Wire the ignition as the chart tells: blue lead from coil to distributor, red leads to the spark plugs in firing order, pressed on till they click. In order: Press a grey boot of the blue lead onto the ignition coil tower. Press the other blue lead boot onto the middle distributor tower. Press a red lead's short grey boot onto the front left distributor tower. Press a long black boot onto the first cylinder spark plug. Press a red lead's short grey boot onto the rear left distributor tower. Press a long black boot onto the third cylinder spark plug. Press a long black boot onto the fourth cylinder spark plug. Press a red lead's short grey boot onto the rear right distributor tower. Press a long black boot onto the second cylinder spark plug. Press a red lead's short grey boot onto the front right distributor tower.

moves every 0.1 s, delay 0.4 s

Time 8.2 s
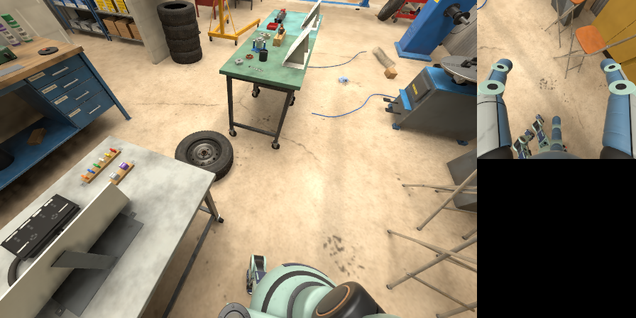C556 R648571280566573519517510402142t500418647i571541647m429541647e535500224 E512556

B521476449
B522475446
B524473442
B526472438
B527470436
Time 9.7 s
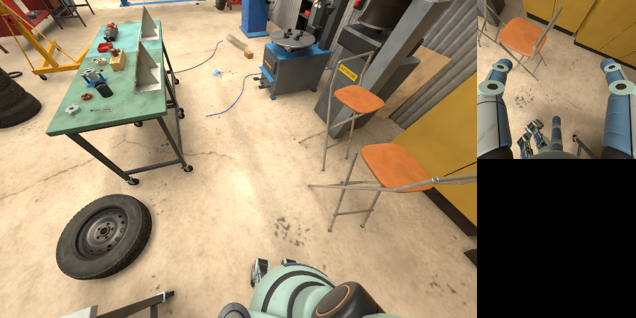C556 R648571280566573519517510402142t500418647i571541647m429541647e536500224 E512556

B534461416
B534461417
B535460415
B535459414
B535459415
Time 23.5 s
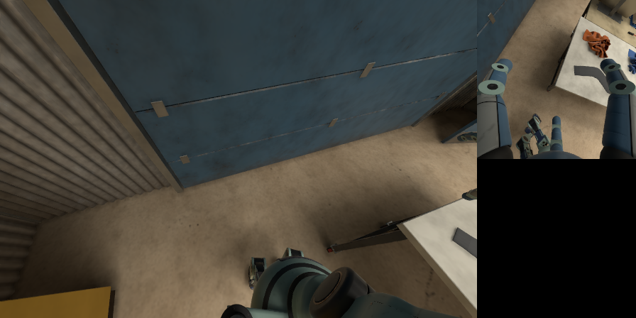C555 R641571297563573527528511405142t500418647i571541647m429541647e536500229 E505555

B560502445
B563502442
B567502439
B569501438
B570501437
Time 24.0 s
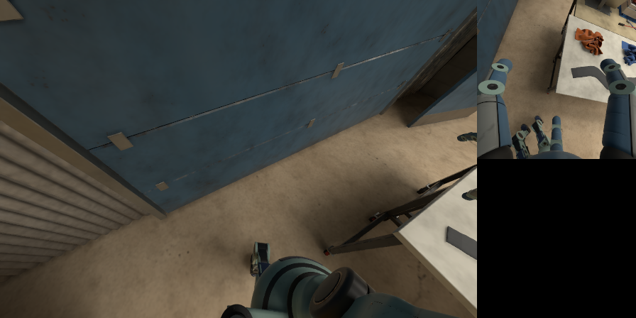C555 R641571297563573527528511405142t500418647i571541647m429541647e536500225 E505556

B571502436
B572502434
B571502435
B571501435
B571501435
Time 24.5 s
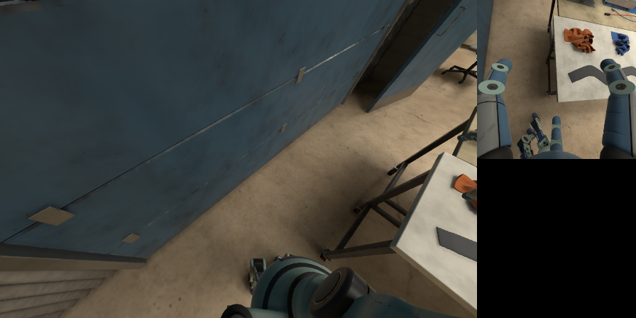C555 R641571297563573527528511405142t500418647i571541647m429541647e536500229 E505556

B570502436
B570502437
B567502439
B563502443
B560502445
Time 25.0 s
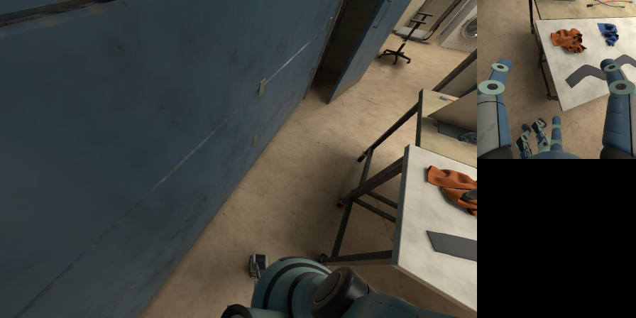C555 R641571297563573527528511405142t500418647i571541647m429541647e536500229 E505556

B557502448
B553502452
B549502456
B544502460
B538502465
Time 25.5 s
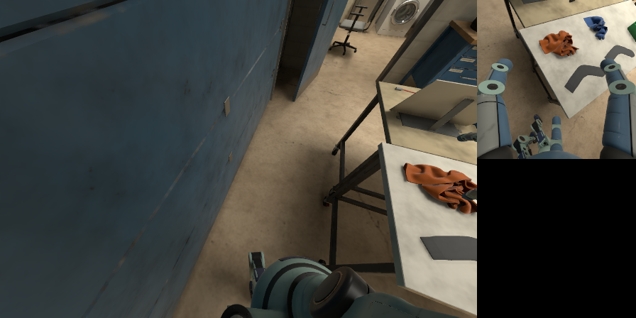C555 R641571297563573527528510405142t500418647i571541647m429541647e536500228 E505556

B534502469
B527502475
B522501480
B517501485
B510501490
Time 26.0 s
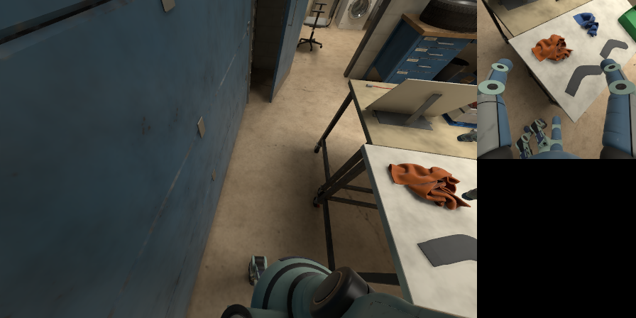C555 R641571297563573526528510405142t500418647i571541647m429541647e536500228 E505556

B505501495
B503500499
B504500500
B509500499
B514501499
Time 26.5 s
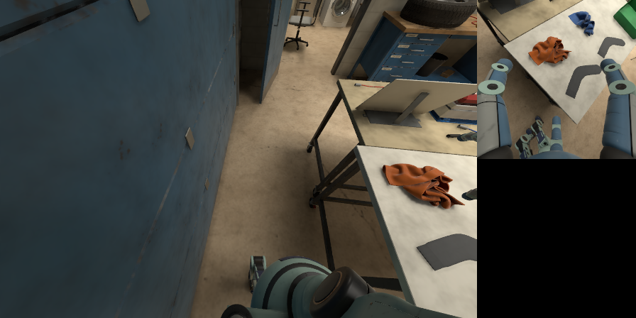C555 R641571297563573526528510405142t500418647i571541647m429541647e536500228 E505556

B518501498
B522501498
B526501498
B529501497
B533502496
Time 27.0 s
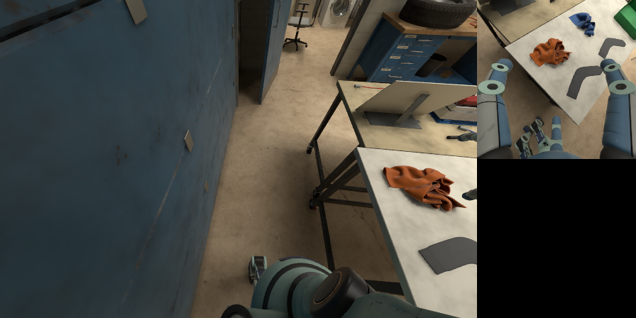C555 R641571297563573526528510405142t500418647i571541647m429541647e536500227 E505556

B537502496
B540502497
B543502496
B547502496
B549502495
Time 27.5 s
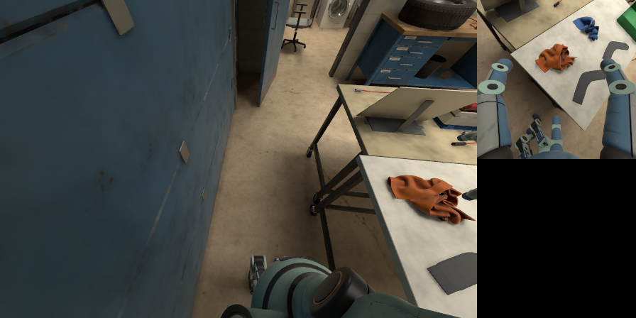C555 R641571297563573527528510405142t500418647i571541647m429541647e536500229 E505556

B552502495
B556502495
B559502495
B560502494
B563503494
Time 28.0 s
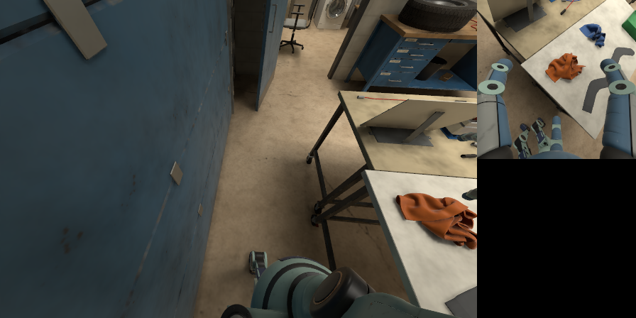C555 R641571297563573526528510405142t500418647i571541647m429541647e536500229 E505556

B565503494
B568503493
B570503493
B571503493
B571503493
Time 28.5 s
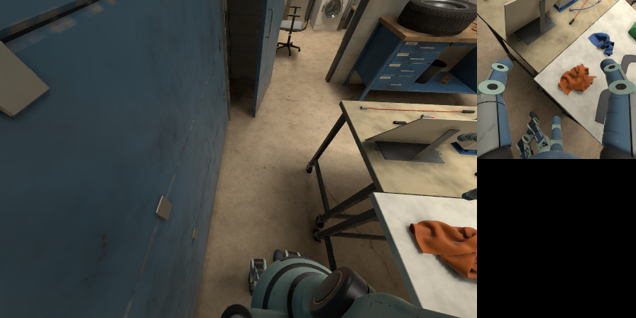C555 R641571297563573527528510405142t500418647i571541647m429541647e536500229 E505556

B572503493
B572503494
B572503494
B574503493
B574503493
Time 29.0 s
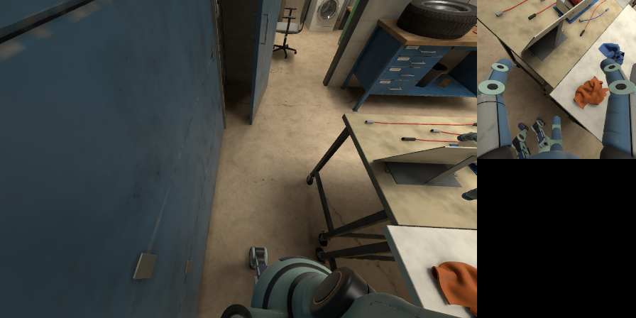C555 R641571297563573527528510405142t500418647i571541647m429541647e536500229 E505556

B574503493
B574503493
B573503493
B573503493
B572503493
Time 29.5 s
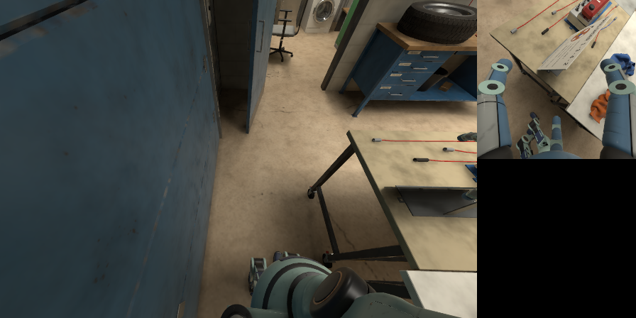C555 R641571297563573527528510405142t500418647i571541647m429541647e536500229 E505556

B570502493
B570502493
B567503494
B565503494
B563503494
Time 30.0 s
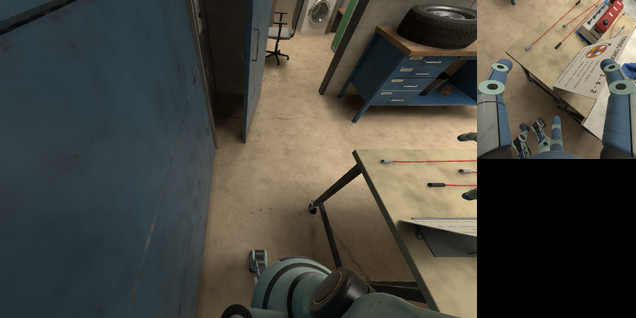C555 R641571297563573526528510405142t500418647i571541647m429541647e536500229 E505556

B561503494
B559502494
B555502495
B553502495
B550502495
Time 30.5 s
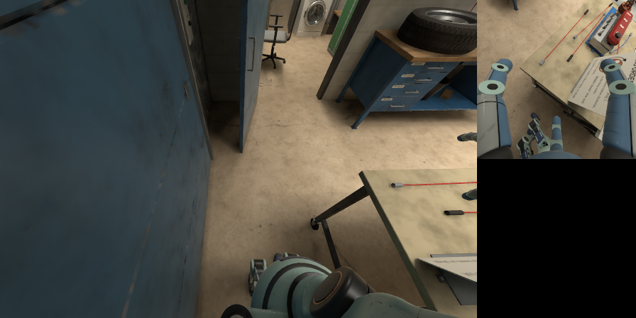C555 R641571297563573526528510405142t500418647i571541647m429541647e536500229 E505556

B545502496
B543502496
B539502496
B536502497
B532502497
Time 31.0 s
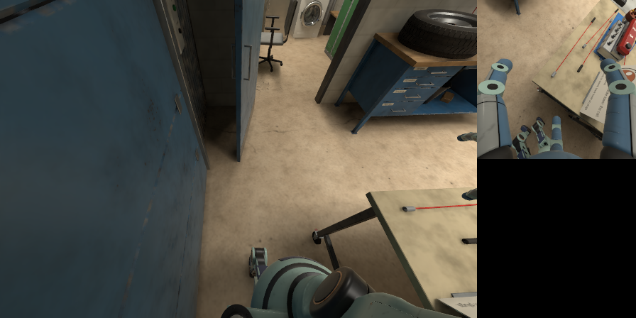C555 R641571297563573526528510405142t500418647i571541647m429541647e536500228 E505556

B529501497
B524501498
B521501498
B516501498
B512500499
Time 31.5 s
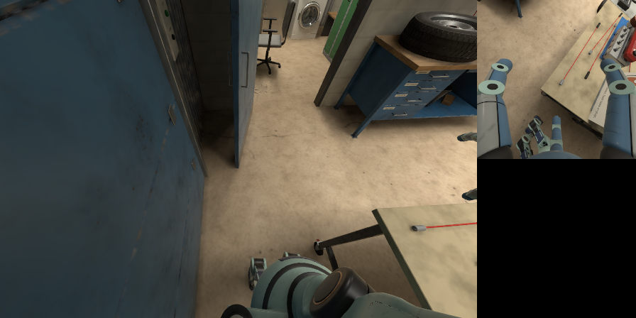C555 R641571297563573526528510405142t500418647i571541647m429541647e536500228 E505556

B508500500
B504500500
hold
hold
hold
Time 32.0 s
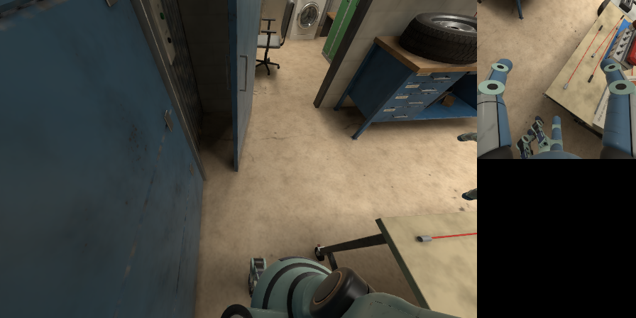C555 R641571297563573526528510405142t500418647i571541647m429541647e536500228 E505556

B504501497
B509502491
B515502486
B520503480
B526505475
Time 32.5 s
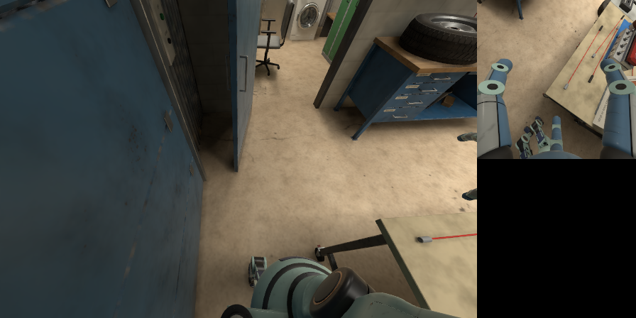C555 R641571297563573527528510405142t500418647i571541647m429541647e536500229 E505556

B531506469
B536506464
B540506460
B545507455
B550507451
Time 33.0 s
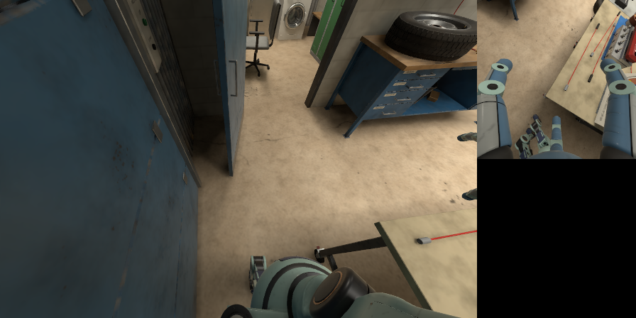C555 R641571297563573527528511405142t500418647i571541647m429541647e536500229 E505555

B554508448
B557508444
B560508440
B563509437
B567509434
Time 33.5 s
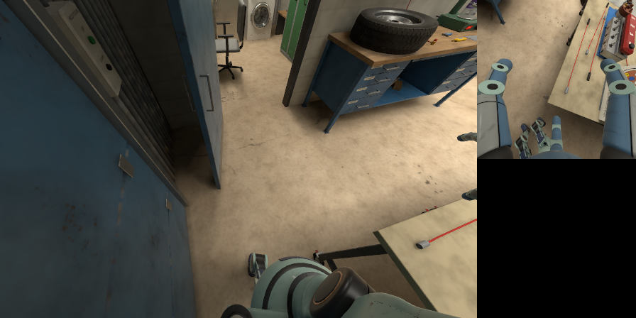C555 R641571297563573527528511405142t500418647i571541647m429541647e536500229 E505556

B569509432
B569509432
B570509431
B571509430
B573509427
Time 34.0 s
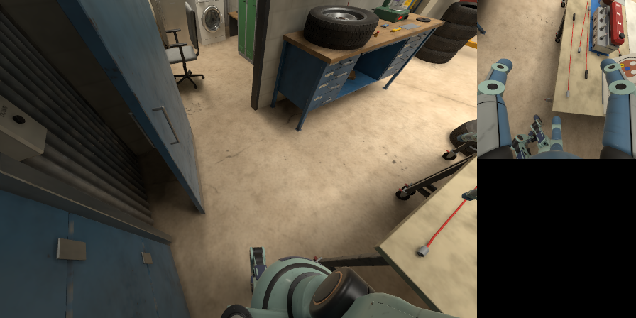C555 R641571297563573527528510405142t500418647i571541647m429541647e536500228 E505556

B573510428
B572510429
B570509430
B568509433
B567509434
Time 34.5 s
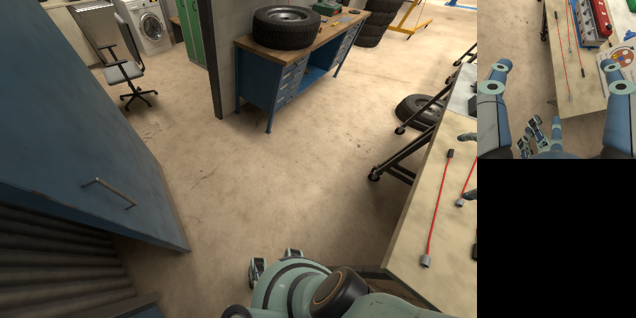C555 R641571297563573527528511405142t500418647i571541647m429541647e537500224 E505556

B565509436
B562508439
B559508442
B555508445
B549508450
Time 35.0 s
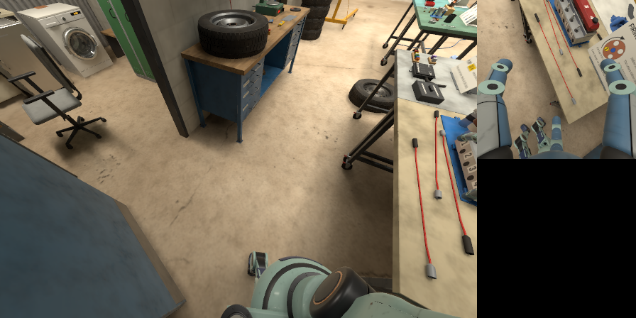C555 R641571297563573527528510405142t500418647i571541647m429541647e536500228 E505556

B546507454
B542506458
B536506464
B532506468
B527505474
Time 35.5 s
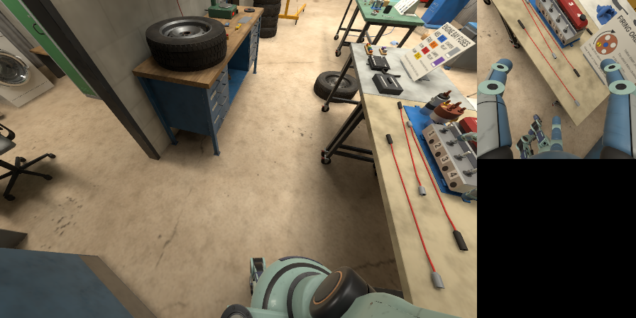C555 R641571297563573527528510405142t500418647i571541647m429541647e536500229 E505556

B521504479
B516503484
B510502490
hold
B502501498
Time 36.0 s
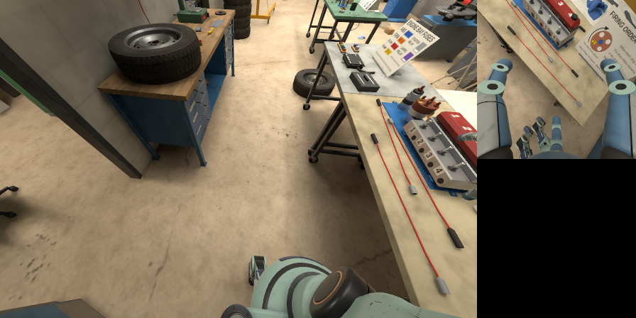C555 R641571297563573526528510405142t500418647i571541647m429541647e536500228 E505556

B504503496
B507505491
B511508487
B514510483
B517512480
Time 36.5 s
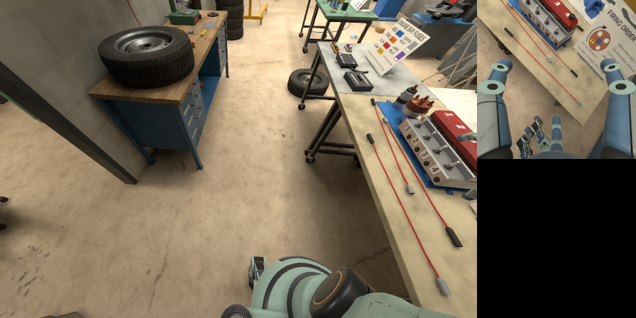C555 R641571297563573527528511405142t500418647i571541647m429541647e536500229 E505556

B520514476
B523516472
B527519468
B530521465
B532522462
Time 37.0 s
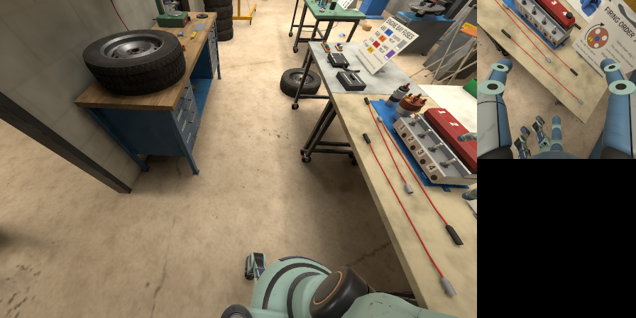C555 R641571297563573527528510405142t500418647i571541647m429541647e536500229 E505556

B535524458
B537526455
B540528452
B542528451
B545530447
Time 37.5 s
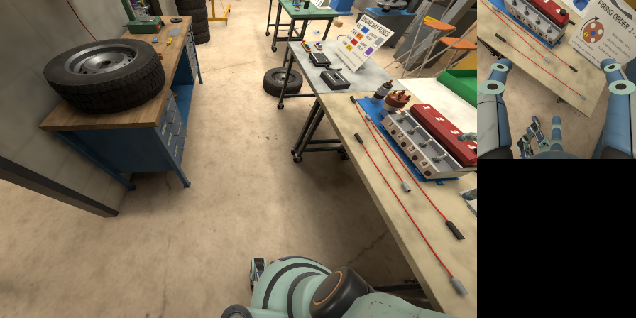C555 R641571297563573527528511405142t500418647i571541647m429541647e536500229 E505556

B546531446
B547532444
B549532443
B550533441
B553535438
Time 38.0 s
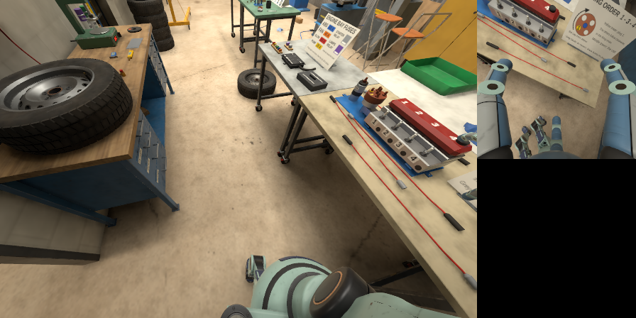C555 R641571297563573527528511405142t500418647i571541647m429541647e538500226 E505556

B553535437
B554535437
B554536436
B554536436
B556537435
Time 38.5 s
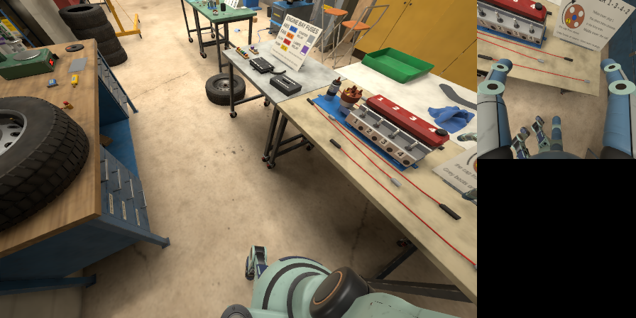C555 R641571297563573527528510405142t500418647i571541647m429541647e536500228 E505556

B555536436
B554536436
B554535436
B553535437
B552535438
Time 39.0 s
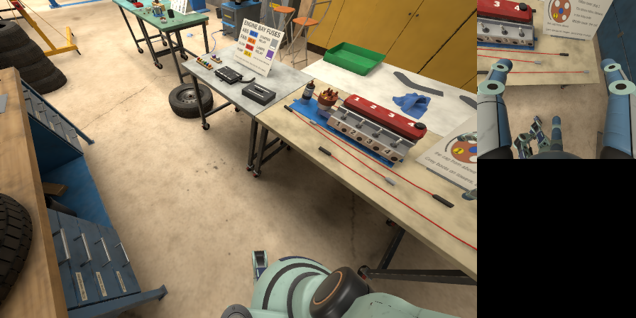C555 R641571297563573527528510405142t500418647i571541647m429541647e536500228 E505556

B551534440
B550533442
B549533442
B547531445
B546531446
